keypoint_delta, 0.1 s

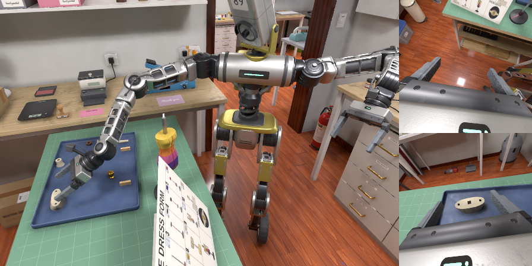R -507 666 647, -79 50 -35, -41 0 91, 110. L 474 466 643, -51 76 -40, -44 16 88, 110. Base. Camera 751, 0 56 83, 100 0 0

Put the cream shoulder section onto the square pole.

R498505499500500501500500501 L500500500 B500500500
